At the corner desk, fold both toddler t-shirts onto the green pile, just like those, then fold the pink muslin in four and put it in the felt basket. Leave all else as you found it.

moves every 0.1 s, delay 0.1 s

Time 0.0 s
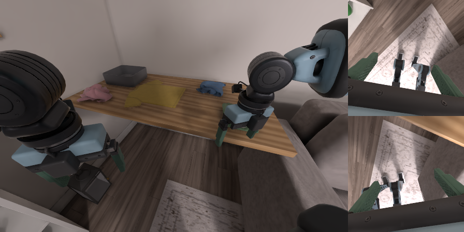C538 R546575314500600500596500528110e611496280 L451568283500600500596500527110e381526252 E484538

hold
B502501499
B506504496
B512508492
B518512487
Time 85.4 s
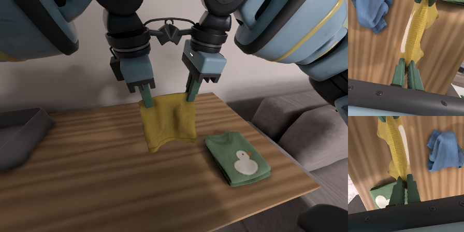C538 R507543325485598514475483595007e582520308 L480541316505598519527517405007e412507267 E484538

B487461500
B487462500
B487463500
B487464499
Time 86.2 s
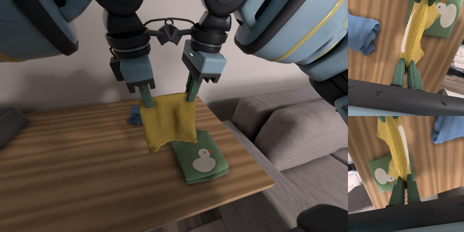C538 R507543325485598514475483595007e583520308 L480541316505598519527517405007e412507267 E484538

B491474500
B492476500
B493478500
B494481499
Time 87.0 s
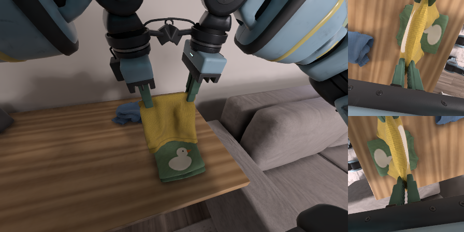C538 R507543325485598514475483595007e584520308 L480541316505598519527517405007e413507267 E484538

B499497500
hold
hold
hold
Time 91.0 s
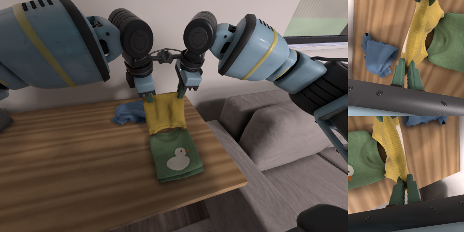C538 R502556352481593532477464590007e582528311 L475554343501593537527536411007e418516272 E484538

R506504481501500501500 L506504481501500500500
R505505482 L506505482
R505506482501500500500 L505506482501500501500e494496496
R504508482501500500500e510500497 L505508482e494496496
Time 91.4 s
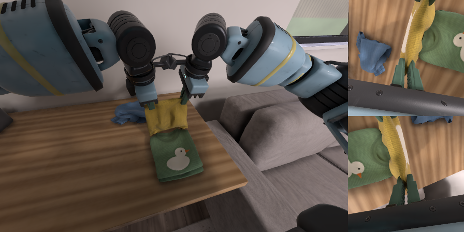C538 R505558343480592533477463590007e588530309 L478556334500592538527537411007e414514270 E484538

R505509482501500500500 L505509481
R505509482501500500500 L505510482501500500500
R505511482 L505511482
R505511483501500500500 L506511482
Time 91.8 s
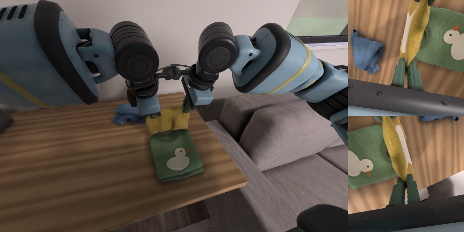C538 R506561336480592534477462590007e591531308 L480560327499592540527539412007e412514269 E484538

R505511483 L506511482501500500500
R505512483502500501500 L505512482
R505513482 L505513482501500500500e499499499
R505514482501500500500 L505514483502500501500
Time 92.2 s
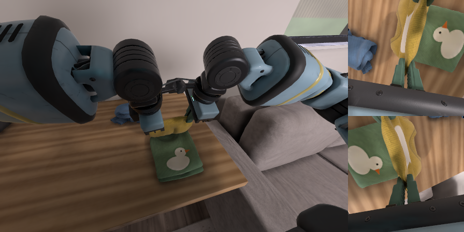C538 R509567327479591536478459589007e596534307 L482565318499591541527540412007e410515269 E484538

R505515483502500500500 L505514483
R504516484 L505515483501500500500
R504516485501500500500 L505516484501500500500
R504515486502500501500 L504515485501500500500
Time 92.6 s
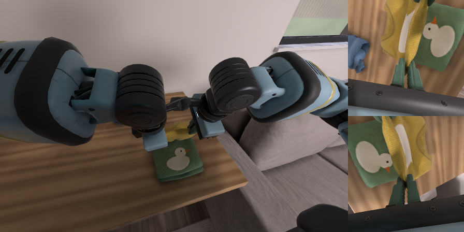C538 R511572320479590538478458588007e598536306 L484571312498590543527542413007e410516269 E484538

R504515486e505503497 L504515486501500500500
R503515487501500500500 L504515487501500500500
R503515489501500500500 L504515488501500501500
R503516489501500500500 L503516488501500501500
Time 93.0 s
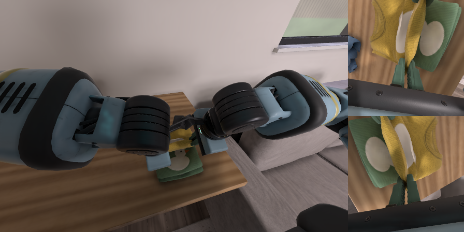C538 R512580315478589540479456587007e600539305 L486578306498589545527544414007e411518270 E484538

R503515490 L503515489
R503515490501500500500 L503515489501500500500
R503515491 L503515491
R502514492501500500500 L502514492501500500500
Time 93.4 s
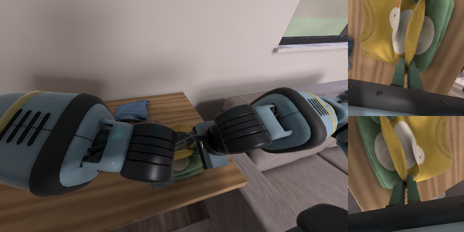C538 R514587310478588542479454586007e601543305 L487586301497588547526546415008e413522272 E484538

R501509496501500500500 L501509495e503501501
hold
R500502500
hold
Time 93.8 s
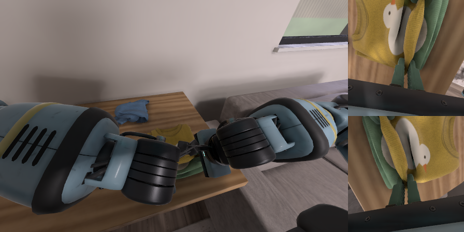C538 R514589308478588543479453586008e601544305 L488587299497588548526547416008e414521272 E484538

hold
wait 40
R500502500499499500510 L500502500499500500505
R500500500499500500505 L500500499500500500504
R500498500500500500513 L500498500500500500511
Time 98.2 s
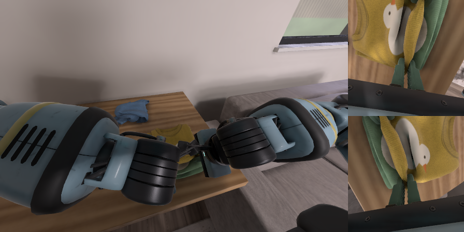C538 R514589308477588542479453586017e601544305 L488588299497588548526547416014e415521272 E484538

R499496500500500500500 L500496500
R500496499499500499506 L500496498499500500505
R502496495496500499500e500491499 L501496495496500499500
R503496491494499498500e500491499 L502496492493500498500
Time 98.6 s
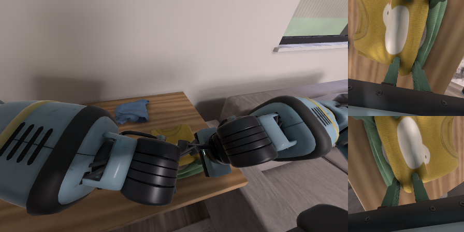C538 R514588307478588542479454586026e600544305 L488586298497588548526547416026e414520272 E484538

R504496487492499498500 L504496489492500498500
R504497485492500498504 L504497486492500498504
R503496488492500498500 L504496488492501498500
R502495491492499497505 L502495491492501498505
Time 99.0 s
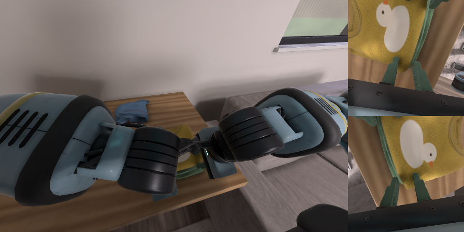C538 R516587302480592533477463590030e601541305 L489585294500593538527537411030e413521272 E484538

R501491495493499497500 L501491496493500498500
R500487498494500497505 L500487499494500499505
R500482501495500497500 L499482501494500500500
R500478502496500497505 L498478501494500501505
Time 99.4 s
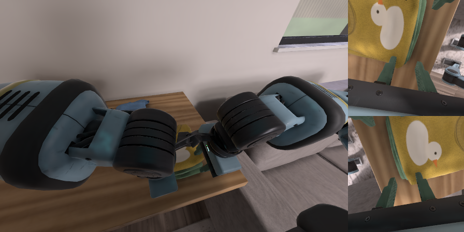C538 R516583300484596523475474593040e600538305 L490581291502596528527526407040e412520271 E484538

R499477502496500497500 L498476502495500501500
R499477502495500497505 L498477503495500500505
R499480502495500497500 L497481503495499500500
R499483503496501497503 L497484503495499500503
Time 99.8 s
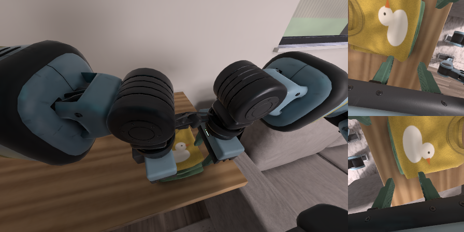C538 R516573301489598516474481595050e597533306 L489571292502598520527519405050e412517270 E484538

R499487504498504499500 L496488503497496500500e501492497
R499490505499507500500e498491499 L494491504499493500500
R500491506500508500500 L491493505500492500500
R499492509500508501505 L488493506501491500505
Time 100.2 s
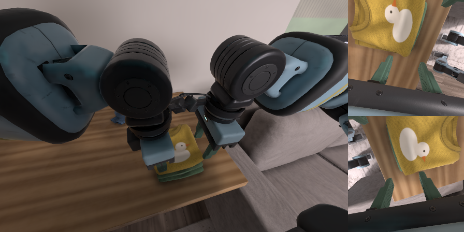C538 R516567302491599513479486597053e595530307 L487566293501599515532514406053e411514269 E484538

R499493511500509501500 L485493507501491500500
R499492512500509500500 L482493508501492499500
R499493513501509500500 L479494509500492499500
R499494515501508501505 L477495510500491500505
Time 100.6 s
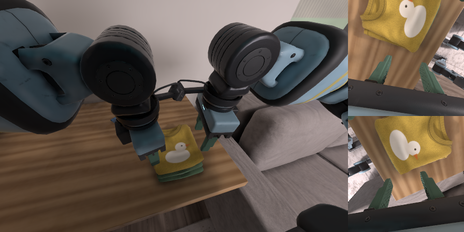C538 R515563307493599514492486599058e594528307 L481563296499599516544515411058e407513266 E484538

R499494517500508501500 L476496511500491500500
R499494518500509501500 L474496512501491500500
R499495519500509500500 L470496512501491500500
R499496520500508500505 L468497513501492500505
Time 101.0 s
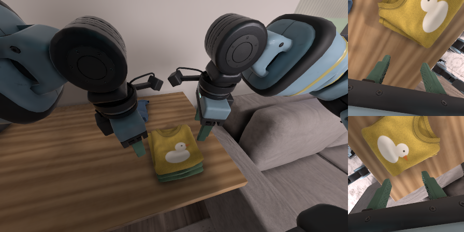C538 R515561314493599515505485599063e593527307 L470560301498599516556515418063e400514263 E484538

R499497522501508501500 L467498514500492500500e483500488
R499498523501509501500 L466498515500491500500
R499498523500509501500e494496501 L465498516501491500500
R498498522500508500500 L466499515501492500500
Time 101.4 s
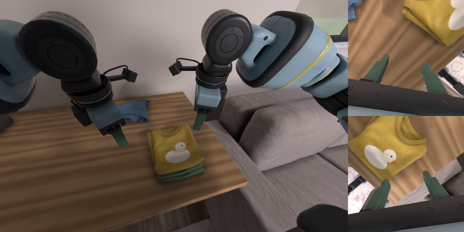C538 R514559324494599516518485597068e591527307 L456559307496599516566515426068e393514258 E484538

R499499514 L478500509
R500500505501501500503 L492500503500498500503
hold
hold
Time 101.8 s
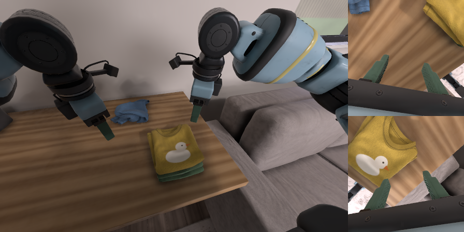C538 R514558330496599517525485596071e590525308 L447558311495598517571515431071e389516255 E484538

hold
hold
B502502500
B507506500
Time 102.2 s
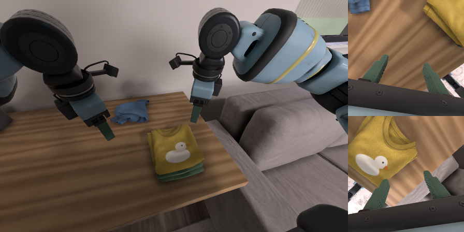C538 R514558330496598517525485596071e590525308 L447558311495598517571515432071e389516255 E484538

B514513500
B521520499
L498501501 B527526499
B531530499
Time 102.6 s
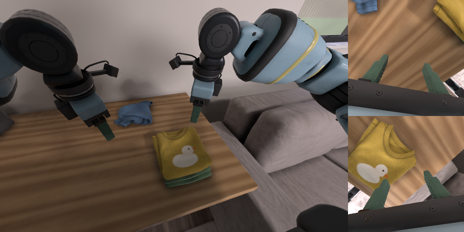C538 R514558330495598517525484596071e591525307 L447558311495598517571515432071e390516254 E484538

B534533499
B535534499
B535534499
B533531500
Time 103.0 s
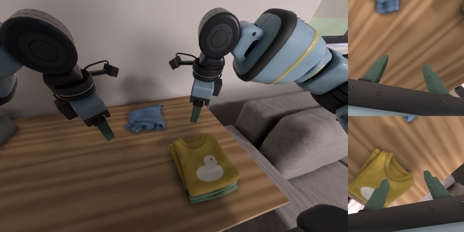C538 R514558330496598517525485596071e592525306 L447558311495598517571515432071e391516254 E484538

B530528500
B525524499
B520519499
B513512500
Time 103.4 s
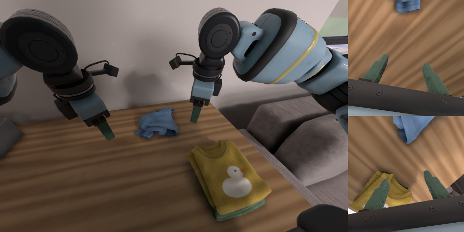C538 R514558330496598517525485596071e591525307 L447558311495599517571515432071e390515254 E484538

hold
hold
hold
hold
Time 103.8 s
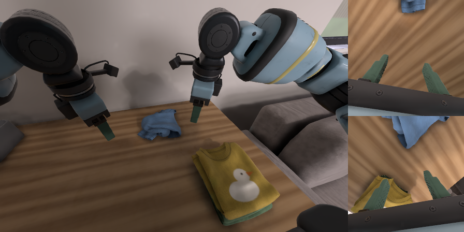C538 R514558330496598517525485596071e589525308 L447558311495598517571515432071e388516256 E484538

hold
hold
hold
R510500511501497501497 L510503505500494497497
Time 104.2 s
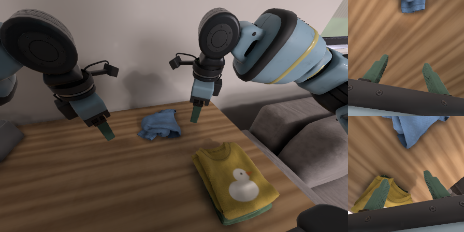C538 R514558330496598517525485596071e590525308 L447558311495598517571515432071e389516255 E484538

R520501522502494502500 L519506511501489495495
R523502527502493503500 L524508513501487494500
R521502526502493503500 L524507513501487494500
R517503525502493503500 L522507512501487494500
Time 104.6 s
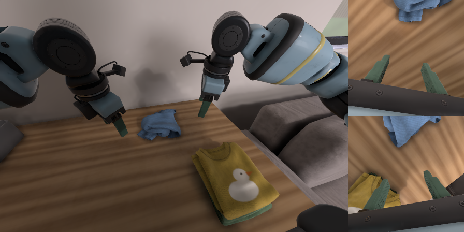C538 R522559338491598519517483597071e595528306 L454561315499599517582510444066e393517259 E484538

R514504525502493503500 L522507512502487494496e514501510
R511504524503493503494 L522507513502487494500e514500509
R507504523503493503492 L523507513502487493500
R503505522502493503500 L523507512501487493500
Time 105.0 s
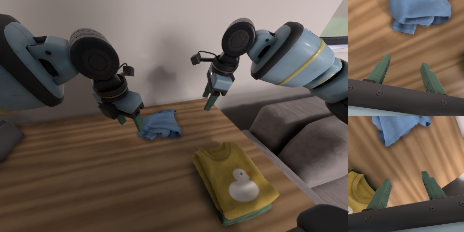C538 R527560349484597520507481598060e600531304 L464564321505598519592503462062e399518264 E484538

R499505522502493503500 L522507512501487494496
R496506521503493503500e495501503 L522507512501487494500
R494507520503494502496 L523507512502487494500
R492508520503494502500 L523507512502487494500
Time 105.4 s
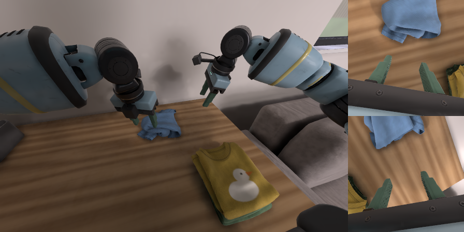C538 R526564360478595522497477597056e599534305 L475567327510597523598494483058e407521269 E484538

R490511520502493502500 L522508513501487493496
R488512520502493502500 L522507513501487493500e516503507
R486513520503493502496 L523507512502487494500
R484514520503494502500 L523506512502487494500
